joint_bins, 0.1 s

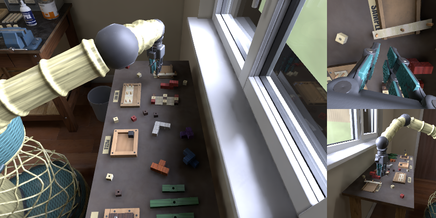R joints 110 13 55 76 -61 -68 17, 863 25 81, 0 0 -100, 56 -83 -1, 19. Torso joints 553. Base. Camera 400 -803 779, 36 58 -73, 86 -52 1

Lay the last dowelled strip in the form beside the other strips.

124 125 131 119 129 125 109 50 128 128 128 128
